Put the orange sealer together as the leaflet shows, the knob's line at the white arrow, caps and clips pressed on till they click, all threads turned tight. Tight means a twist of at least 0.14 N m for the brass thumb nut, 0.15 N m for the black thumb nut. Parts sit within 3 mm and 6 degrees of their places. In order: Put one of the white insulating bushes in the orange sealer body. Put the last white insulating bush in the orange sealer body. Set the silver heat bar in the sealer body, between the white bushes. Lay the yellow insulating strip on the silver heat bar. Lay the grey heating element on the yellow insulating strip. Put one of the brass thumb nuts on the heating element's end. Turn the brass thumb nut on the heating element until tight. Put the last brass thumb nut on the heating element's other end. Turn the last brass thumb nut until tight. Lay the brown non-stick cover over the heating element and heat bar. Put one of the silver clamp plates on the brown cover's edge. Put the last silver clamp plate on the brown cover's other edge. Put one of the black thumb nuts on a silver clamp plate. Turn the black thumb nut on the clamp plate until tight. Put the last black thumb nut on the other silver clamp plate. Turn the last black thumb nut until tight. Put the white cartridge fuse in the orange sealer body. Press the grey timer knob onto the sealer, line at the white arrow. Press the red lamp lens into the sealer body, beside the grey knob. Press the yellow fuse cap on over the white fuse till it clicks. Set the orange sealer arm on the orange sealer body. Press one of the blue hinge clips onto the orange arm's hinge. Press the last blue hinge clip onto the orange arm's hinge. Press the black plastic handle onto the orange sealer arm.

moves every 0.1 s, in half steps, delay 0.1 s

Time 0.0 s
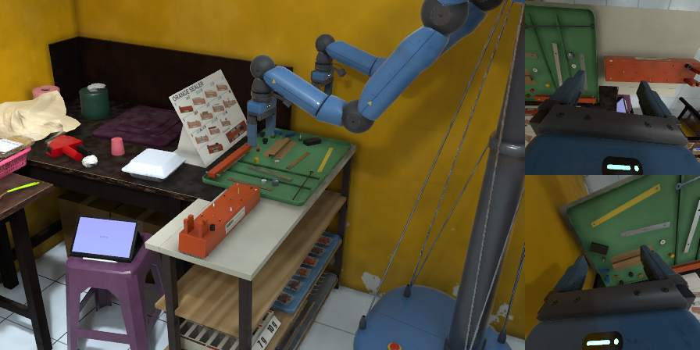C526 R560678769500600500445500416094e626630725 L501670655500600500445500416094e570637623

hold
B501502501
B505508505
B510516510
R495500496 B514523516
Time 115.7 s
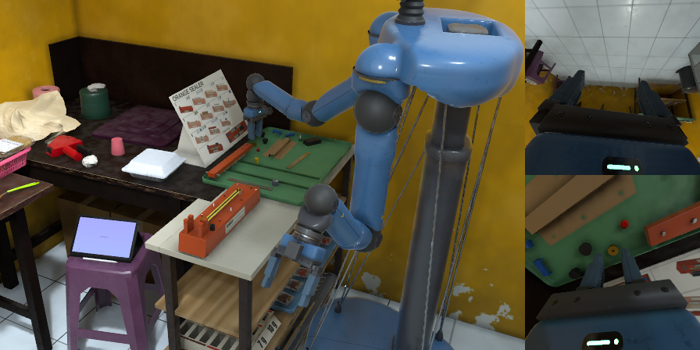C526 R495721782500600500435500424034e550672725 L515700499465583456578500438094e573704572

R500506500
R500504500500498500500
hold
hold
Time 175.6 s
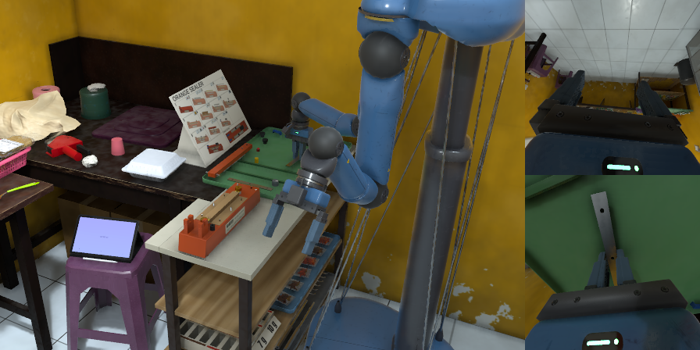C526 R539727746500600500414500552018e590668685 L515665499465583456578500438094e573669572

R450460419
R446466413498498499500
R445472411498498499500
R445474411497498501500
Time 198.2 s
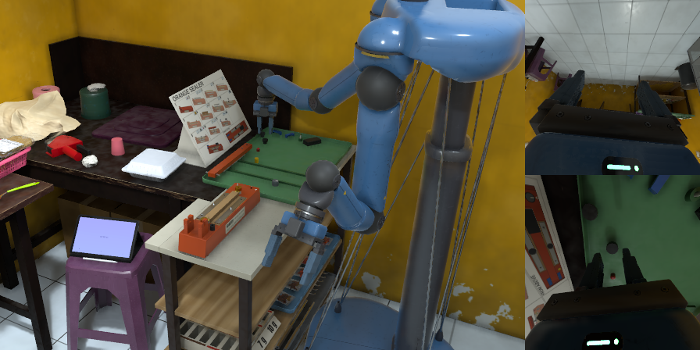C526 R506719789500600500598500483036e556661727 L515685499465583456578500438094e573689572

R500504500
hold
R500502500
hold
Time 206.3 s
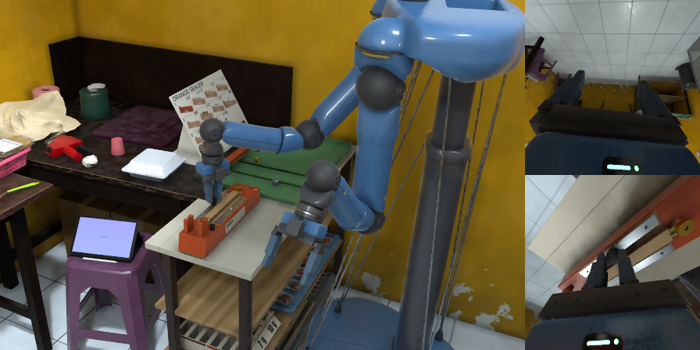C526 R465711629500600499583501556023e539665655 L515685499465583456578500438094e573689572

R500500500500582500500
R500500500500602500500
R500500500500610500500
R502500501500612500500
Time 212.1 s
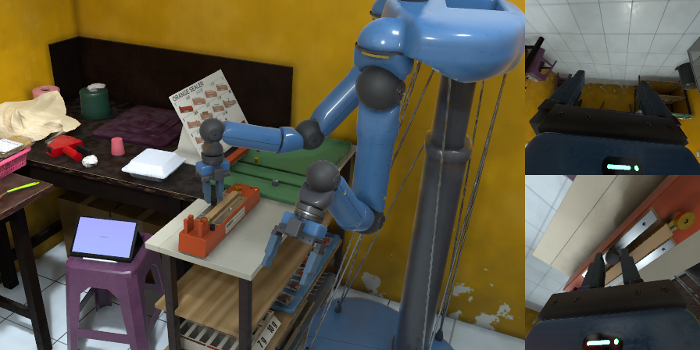C526 R465711629500600499581501559031e540665655 L515685499465583456578500438094e573689572

R502498501500402500500
R500500500500422500500
R500500500500450500469
R500500500500480500500
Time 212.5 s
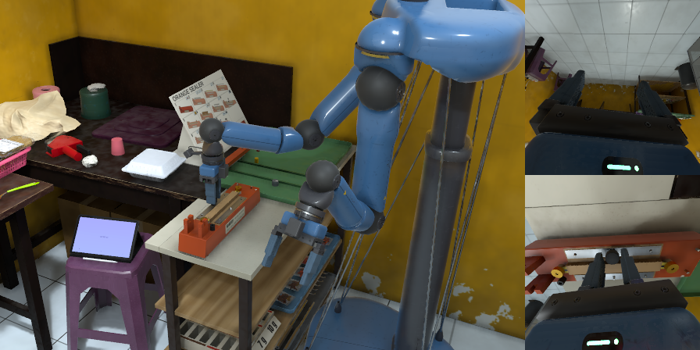C526 R465711629500600499526501597031e539664655 L515685499465583456578500438094e573689572

hold
R500498500499500502500
hold
hold
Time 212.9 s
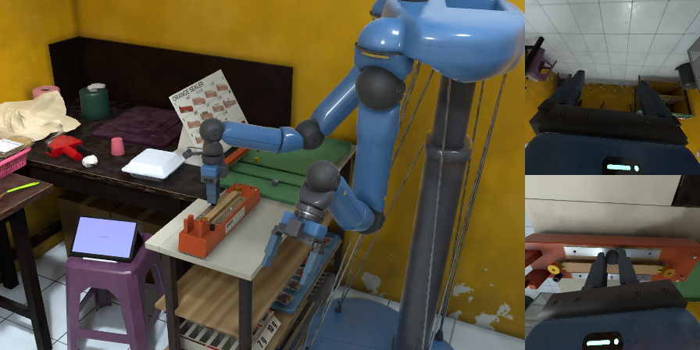C526 R465711629500600499521501598023e539665655 L515685499465583456578500438094e573689572

R500498500500514500500
R500498500500538500500
R500500500500566500500
R500500500500590500500
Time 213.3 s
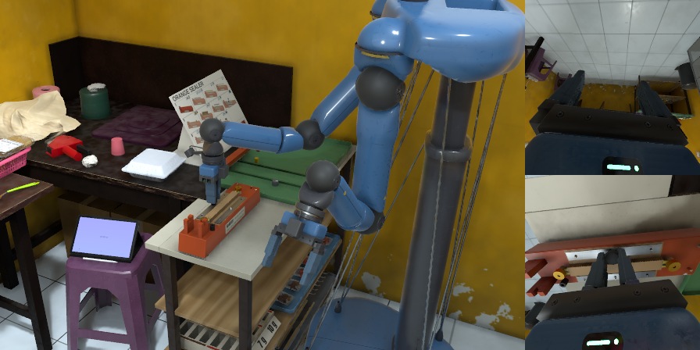C526 R465711629500600499541501591023e540665655 L515685499465583456578500438094e573689572

R500500500500604500500
R500500500500608500500
R502500501500610500500
R502500501500610500500
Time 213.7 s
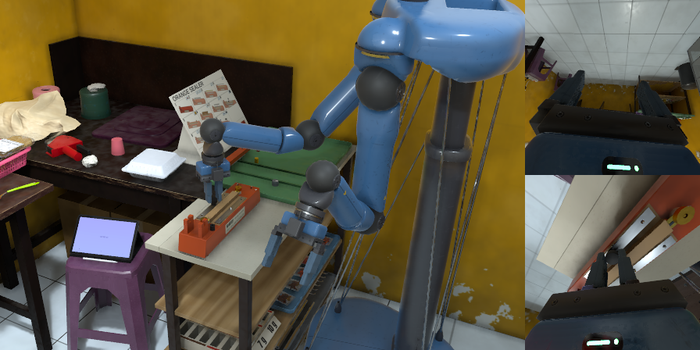C526 R465711629499600500594501535023e540665655 L515685499465583456578500438094e573689572

R502500501500608500500
R502500501500608500500
R502500501500610500500
R502500501500610500500
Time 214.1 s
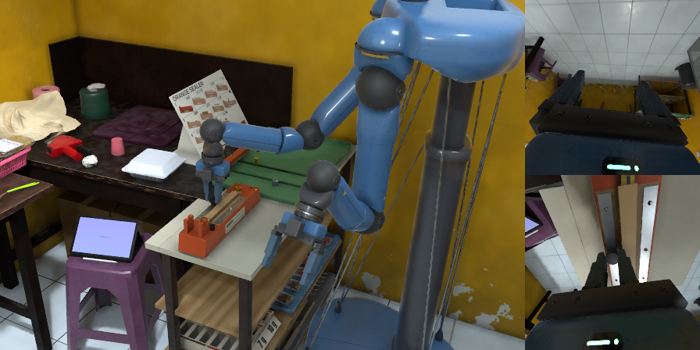C526 R464711629499600500589501454023e540665655 L515685499465583456578500438094e573689572

R502500501500608500500
R502500501500608500500
R502500501500610500500
R502500501500610500500
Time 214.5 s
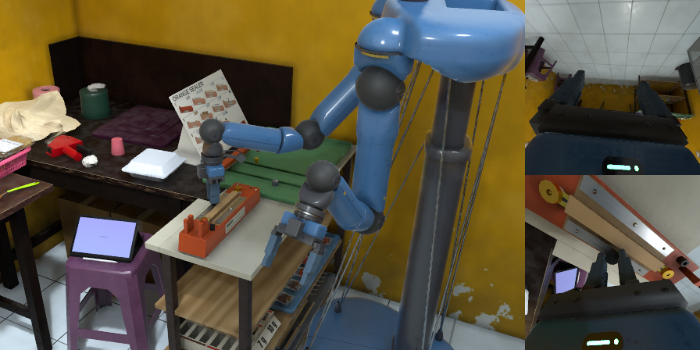C526 R464711629500600501525501403023e539664655 L515685499465583456578500438094e573689572

R502500501500608500500
R502500501500608500500
R502500501500610500500
R502500501500610500500
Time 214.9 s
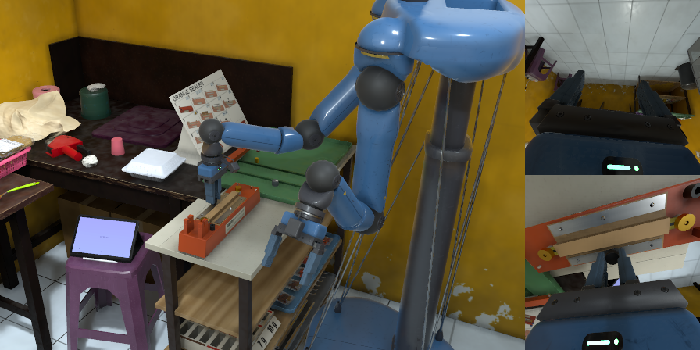C526 R464711629500600501445501417023e539664655 L515685499465583456578500438094e573689572

R502500501500608500500
R502500501500608500500
R502500501500610500500
R502500501500610500500
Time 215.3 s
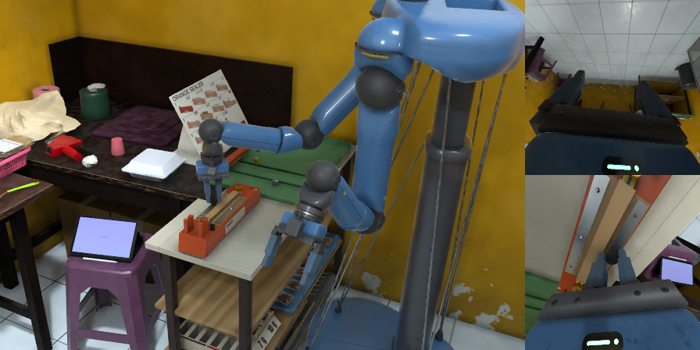C526 R465711629501600500401501485023e539664655 L515685499465583456578500438094e573689572

R502500501500610500500
R502500501500610500500
R502500501500598500500
R502500501500578500500
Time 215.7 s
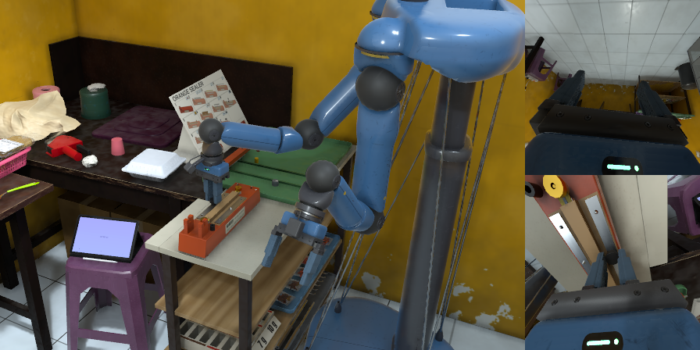C526 R465711629501600500423501563023e539664655 L515685499465583456578500438094e573689572

R502500501500550500500
R502500501500522500500
hold
hold
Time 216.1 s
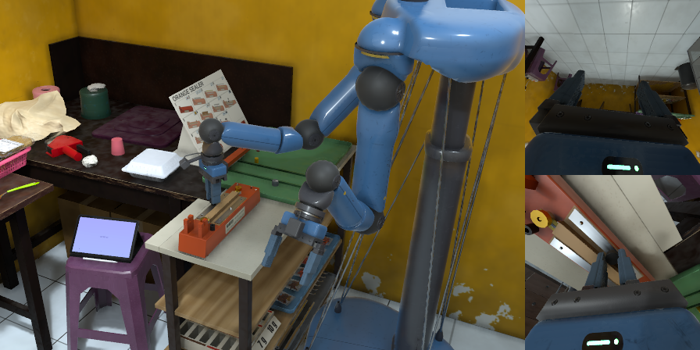C526 R465711629501600499446501584023e539664655 L515685499465583456578500438094e573689572

R502500501500498500510
R502500501500498500508
hold
hold
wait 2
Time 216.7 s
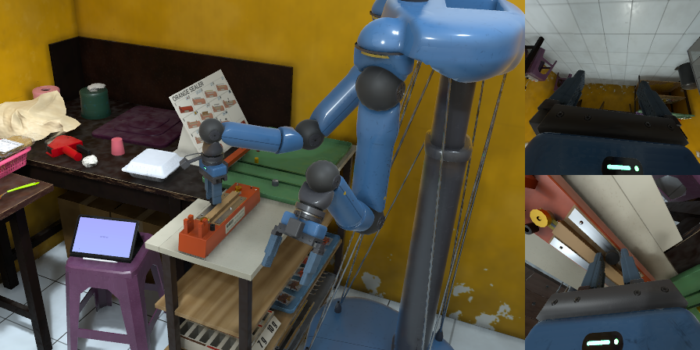C526 R465711629501600499446501584031e539664655 L515685499465583456578500438094e573689572

R500498500502496501500
R498500499500474500500
R498500499500448500500
R500498500500422500500
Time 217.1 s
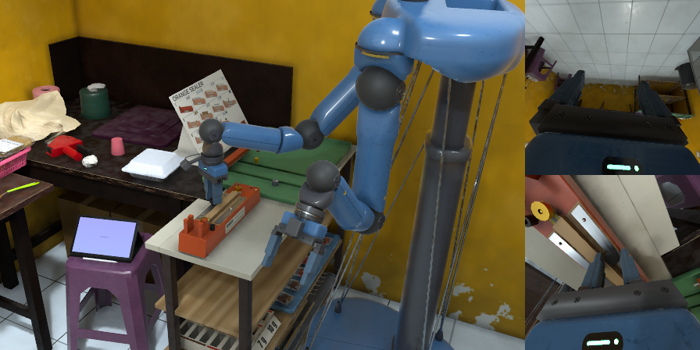C526 R465711629501600500434501575031e539664655 L515685499465583456578500438094e573689572

R502498501500400500500
R500500500500392500500
R500500500500392500500
R500498500500392500500
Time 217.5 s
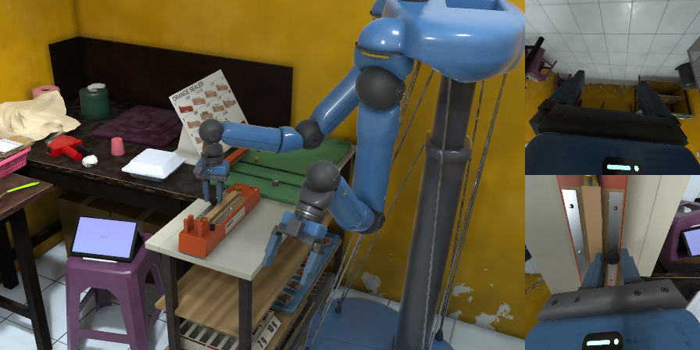C526 R465711629501600500401501510031e539664655 L515685499465583456578500438094e573689572

R500500500500390500500
R500500500500390500500
R502500501500392500500
R502500501500392500500
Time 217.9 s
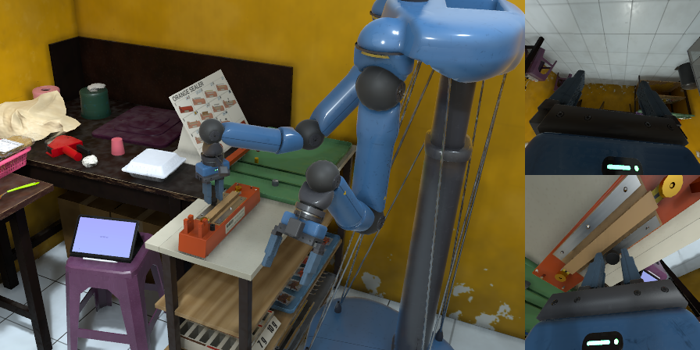C526 R465711629500600501426500433031e539664655 L515685499465583456578500438094e573689572

R500500500500390500500
R500498500500390500500
R500498500500392500500
R500500500500392500500
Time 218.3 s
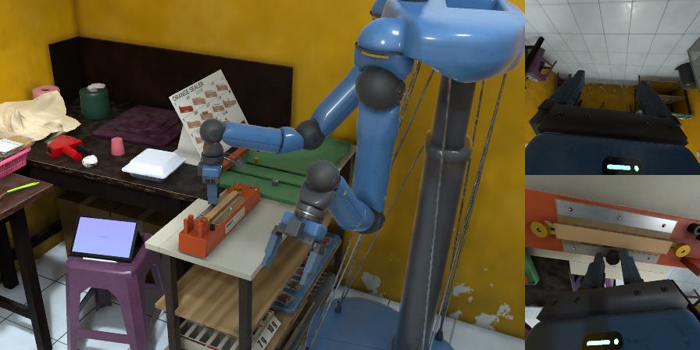C526 R465711629500600500501500400031e540665655 L515685499465583456578500438094e573689572

R500500500500390500500
R500500500502390501500
R500498500502392501500
R500498500500392500500
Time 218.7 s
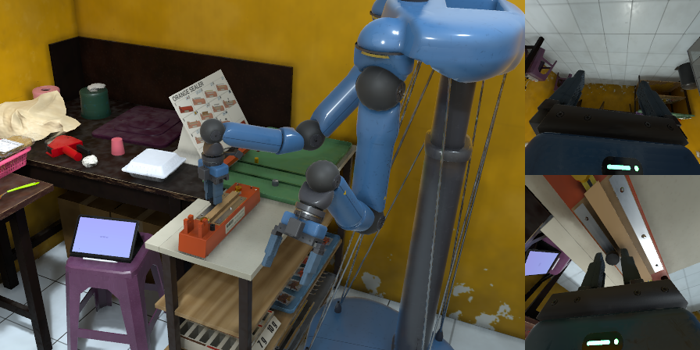C526 R465711629499600500575501434031e540665655 L515685499465583456578500438094e573689572

R500500500500390500500
R500500500500390500500
R500500500500392500500
R500498500500392500500
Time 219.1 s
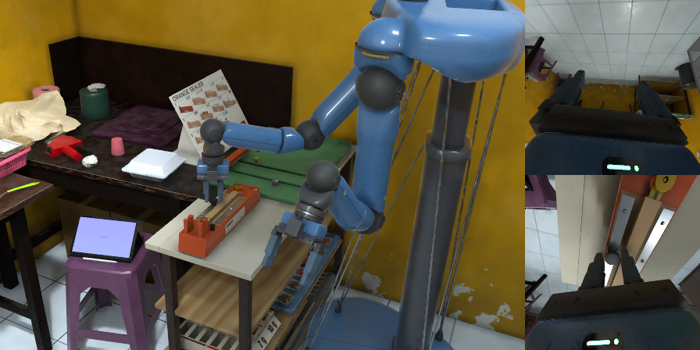C526 R465711629499600500599501512031e540665655 L515685499465583456578500438094e573689572

R500498500500390500500
R500500500500390500500
R500500500500394500500
R500500500500412500500
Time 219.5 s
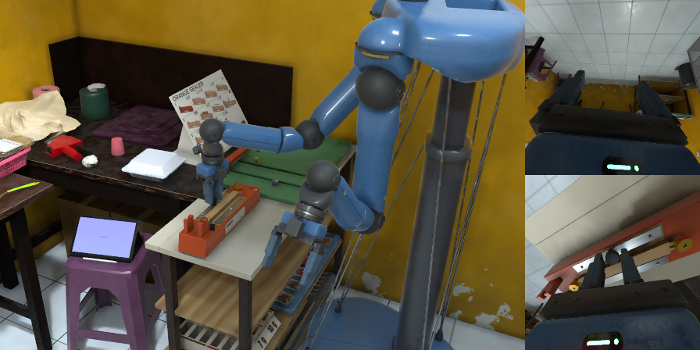C526 R465711629500600499558501582031e539665655 L515685499465583456578500438094e573689572

R502500501500436500469
R502500501500464500500
hold
hold
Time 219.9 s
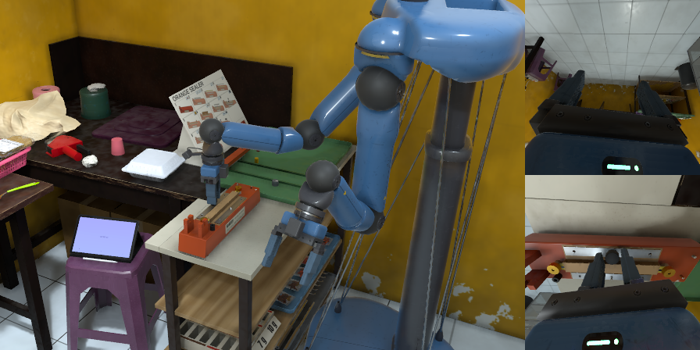C526 R465711629500600499521501598031e539664655 L515685499465583456578500438094e573689572

hold
hold
R500498500500504500500
R500498500500526500500
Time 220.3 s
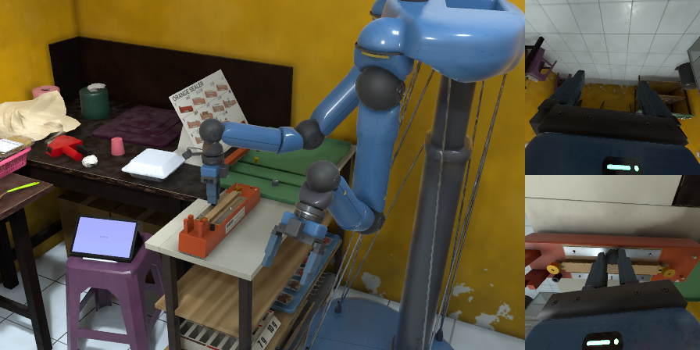C526 R465711629500600499521501598023e539664655 L515685499465583456578500438094e573689572

R500498500502552501500
R500498500502580501500
R500500500500600500500
R499500502500606500500
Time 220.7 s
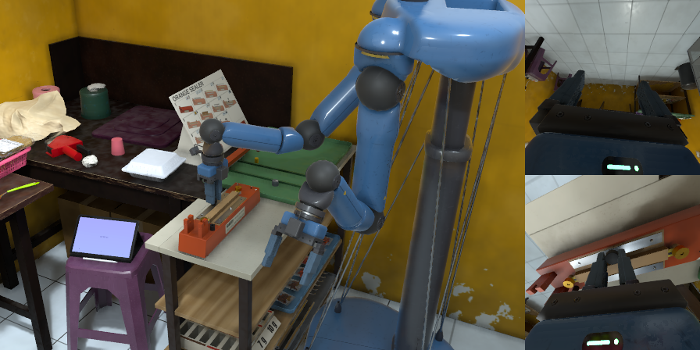C526 R465711629500600499564501577023e540665655 L515685499465583456578500438094e573689572

R499500502500608500500
R499500502500610500500
R499500502500610500500
R501500503500610500500
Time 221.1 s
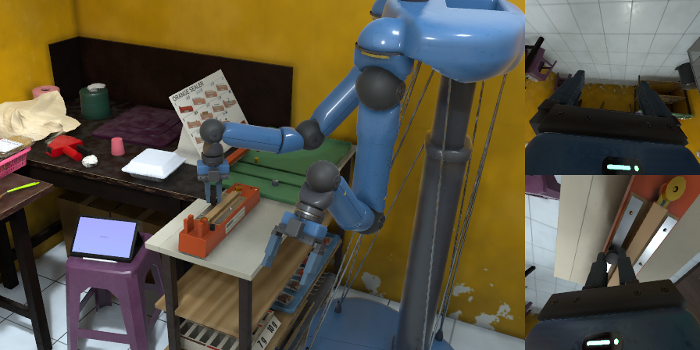C526 R465711629499600500600501505023e540665655 L515685499465583456578500438094e573689572

R501500503500610500500
R501500503500608500500
R501500503500608500500
R501500503501610498500
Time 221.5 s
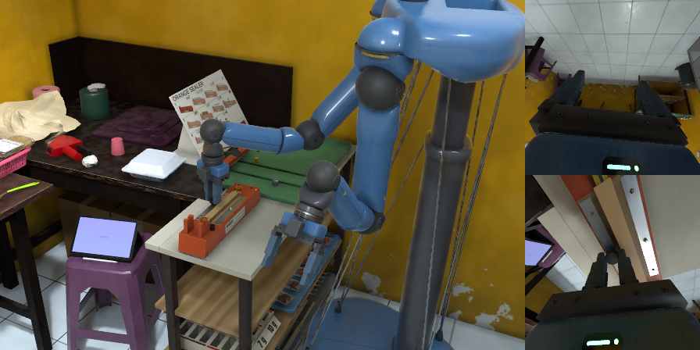C526 R464711629499600500570501429023e540665655 L515685499465583456578500438094e573689572

R502500501501610498500
R502500501500610500500
R504500501500608500500
R504500501500608500500
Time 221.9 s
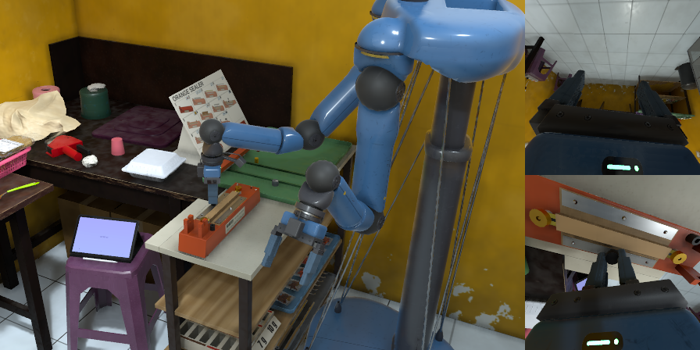C526 R464711629499600501493501400023e539664655 L514685499465583456578500438094e573689572

R504500501500608500500
R502500501500610500500
R502500501498610499500
R502500501498608499500
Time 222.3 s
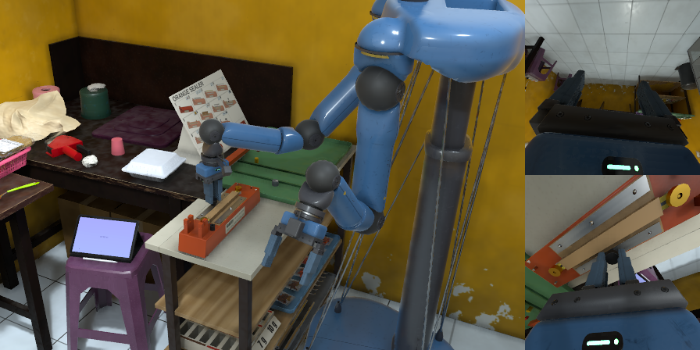C526 R464711629500600501421500438023e539664655 L515685499465583456578500438094e573689572

R503500499500608500500
R503500499500610500500
R503500499500610500500
R503500499500608500500
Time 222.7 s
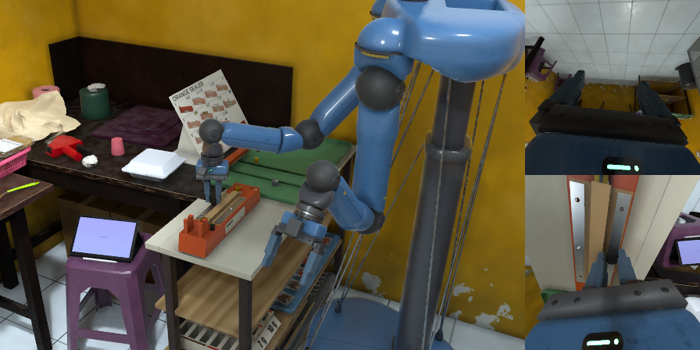C526 R465711629500600500402500517023e539664655 L515685499465583456578500438094e573689572

R502500501498604499500
R500500500500588500500
R500500500500566500500
R500500500500536500500
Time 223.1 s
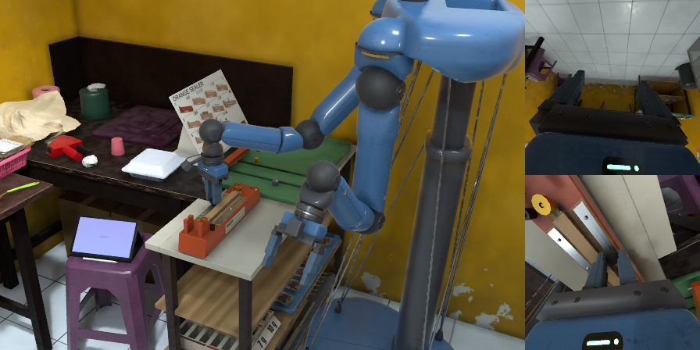C526 R465711629501600500437501578023e539664655 L515685499465583456578500438094e573689572

R500500500500512500500
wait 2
R500500500500500500510
R500500500500500500508
hold
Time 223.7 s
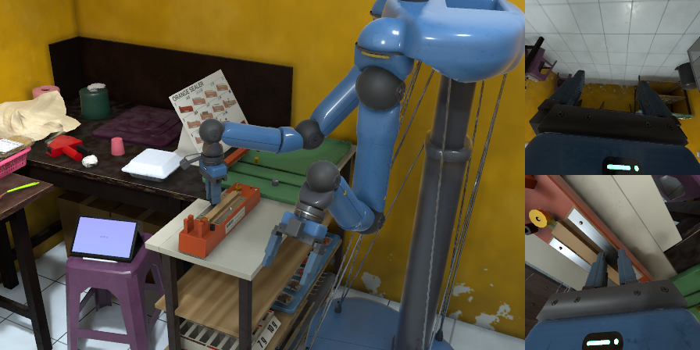C526 R465711629501600500446501584023e539664655 L515685499465583456578500438094e573689572

hold
R500500500500486500500
R500500500500462500500
R500498500500434500500
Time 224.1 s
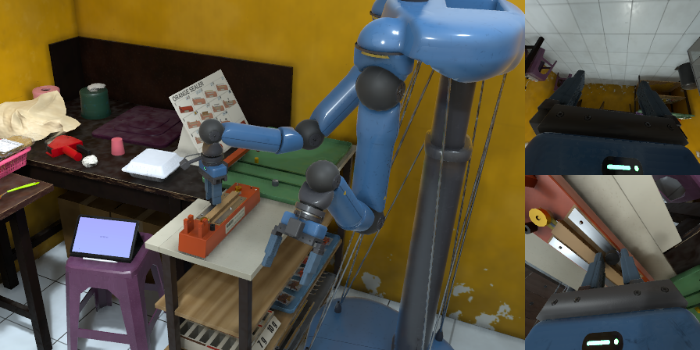C526 R465712629501600500442501582031e539664655 L515685499465583456578500438094e573689572

R500498500500408500500
R500500500500396500500
R502500501500392500500
R502498501500390500500
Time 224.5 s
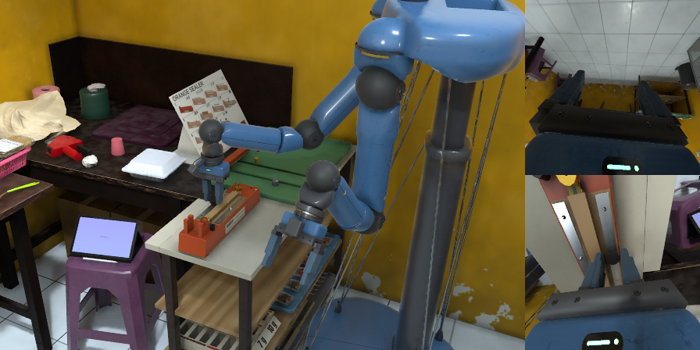C526 R465712629501600500405501531031e539664655 L515685499465583456578500438094e573689572

R500498500500390500500
R500500500500392500500
R500500500500392500500
R500500500500390500500
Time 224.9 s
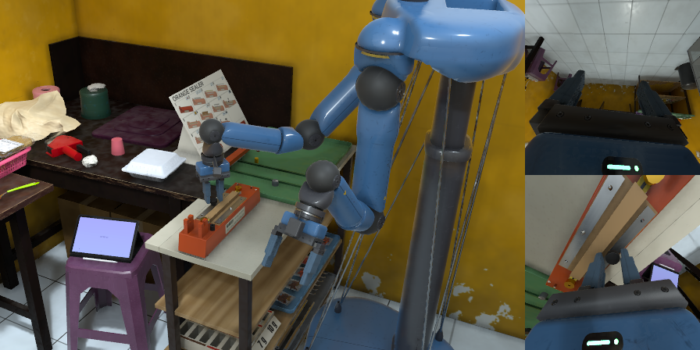C526 R465711629500600500414500450031e539664655 L515685499465583456578500438094e573689572

R500500500500390500500
R500500500501392498500
R500500500500392500500
R500498500500392500500
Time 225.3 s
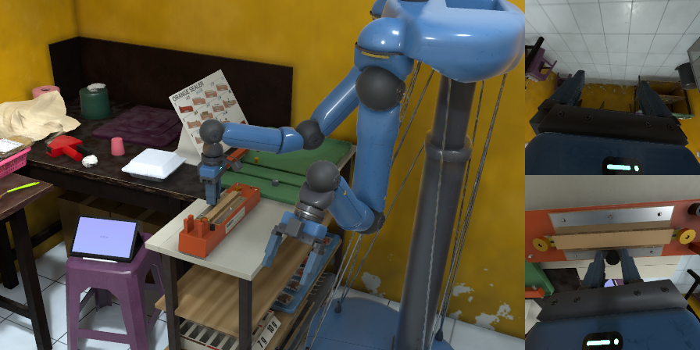C526 R465712629500600501480501402031e539664655 L515685499465583456578500438094e573689572

R502500501500392500500
R500500500500390500500
R500500500500390500500
R500498500500392500500
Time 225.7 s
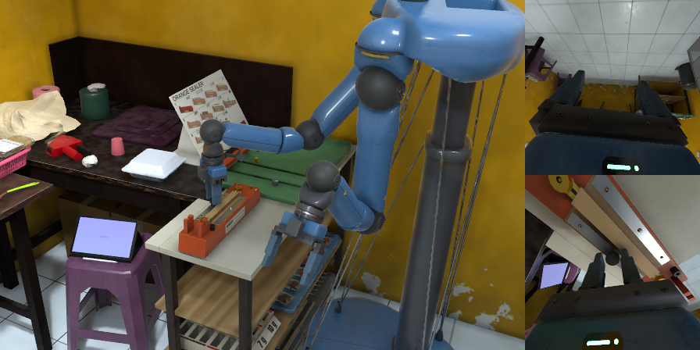C526 R465712629500600500560500420031e540665655 L515685499465583456578500438094e573689572

R500498500502392501500
R500500500502392501500
R500500500500390500500
R500500500500390500500
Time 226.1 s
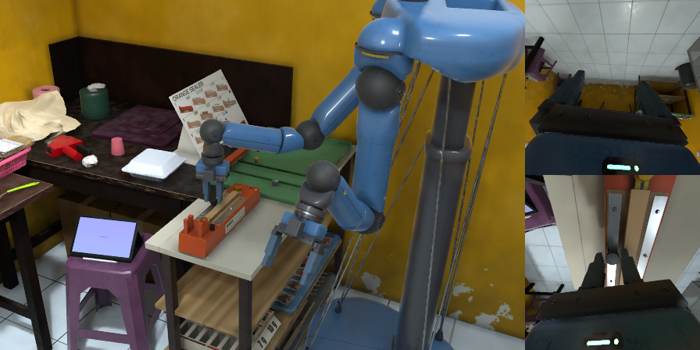C526 R465711629499600500600501490031e540665655 L515685499465583456578500438094e573689572

R500500500500392500500
R502500501500392500500
R500498500500390500500
R500498500500402500500
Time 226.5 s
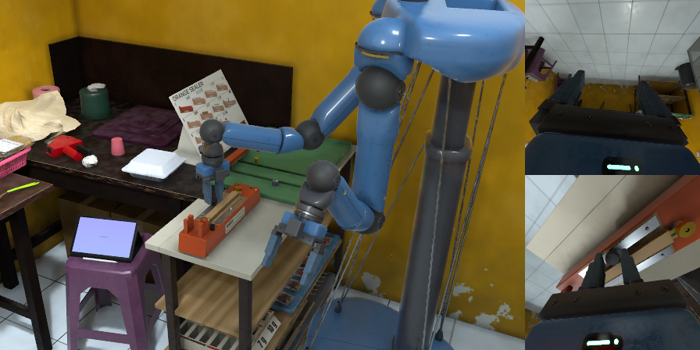C526 R465712629500600500574500567031e540665655 L515685499465583456578500438094e573689572

R500498500500422500500
R502500501500450500469
R500500500500478500500
R500500500
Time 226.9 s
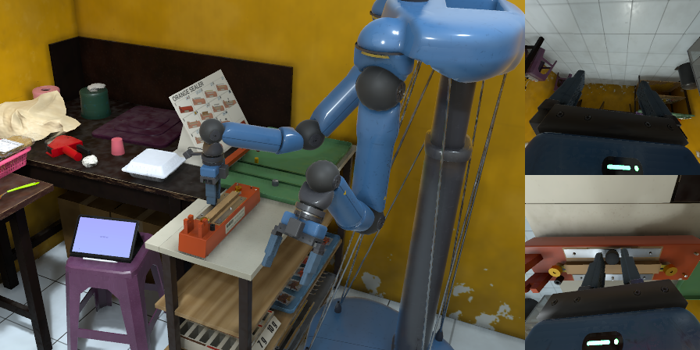C526 R465711629500600500523500597031e540665655 L515685499465583456578500438094e573689572

hold
hold
hold
R500500500500514500500
R500500500500538500500
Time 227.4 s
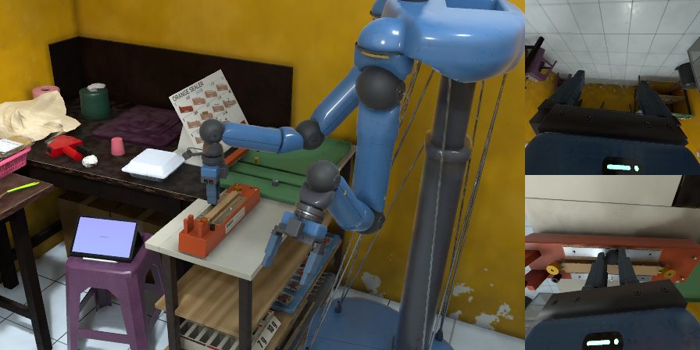C526 R465711629500600500521500598023e539665655 L515685499465583456578500438094e573689572

R500500500500566500500
R500500500500592500500
R500500500500604500500
R500500500500608500500
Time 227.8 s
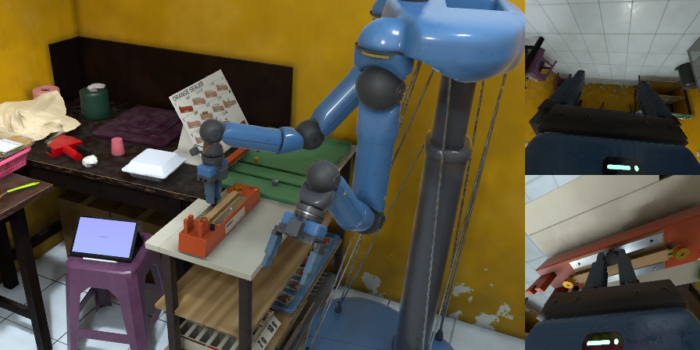C526 R465711629500600500564500577023e540665655 L515685499465583456578500438094e573689572

R500500500500610500500
R502500501500610500500
R501500503500608500500
R501500503500608500500
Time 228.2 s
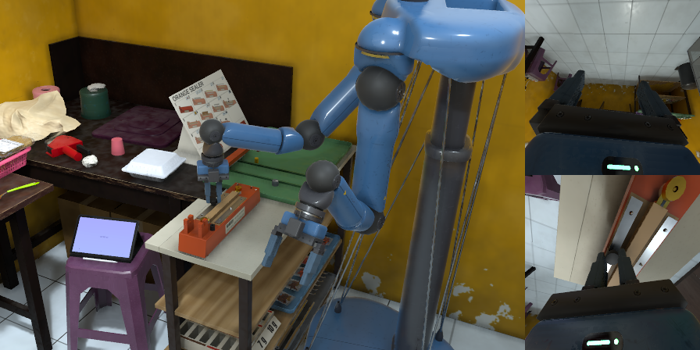C526 R465712629500600500600500504023e540665655 L515685499465583456578500438094e573689572

R502500501500610500500
R502500501500610500500
R502500501500608500500
R502500501502608501500
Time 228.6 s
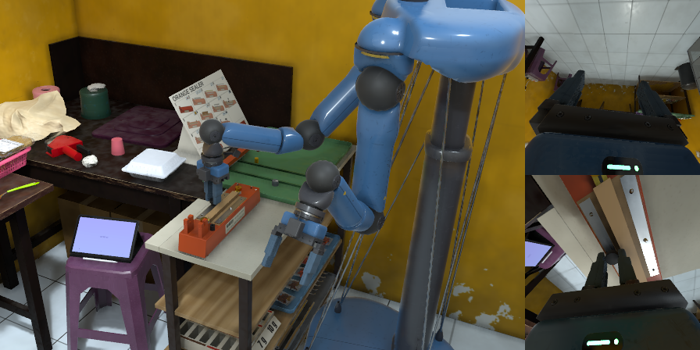C526 R464712629500600500570500428023e539665655 L515685499465583456578500438094e573689572

R502500501502610501500
R502500501500610500500
R502500501500608500500
R502500501500608500500
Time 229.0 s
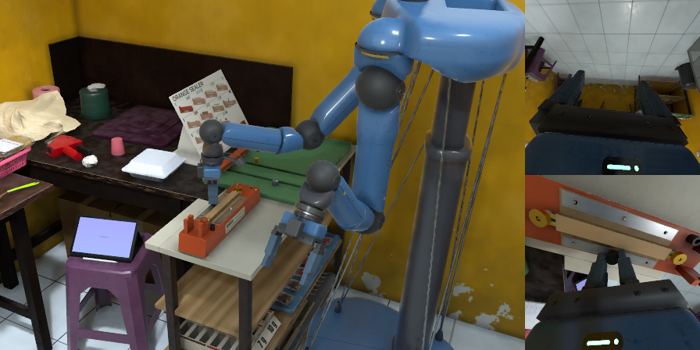C526 R464712629500600500494500400023e539664655 L515685499465583456578500438094e573689572

R502500501500610500500
R502500501500610500500
R502500501500610500500
R502500501500610500500
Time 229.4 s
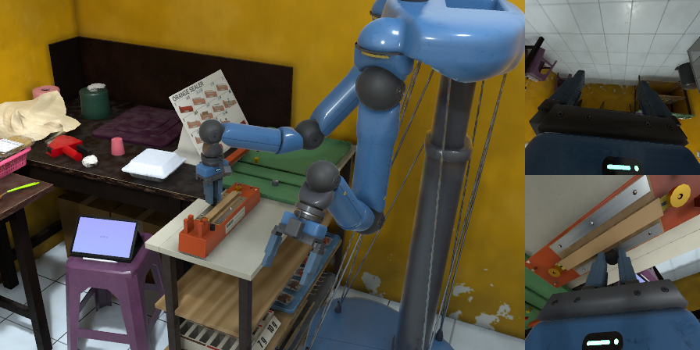C526 R464712629500600501422501438023e539664655 L515685499465583456578500438094e573689572

R502500501500608500500
R502500501500608500500
R502500501500608500500
R502500501500610500500
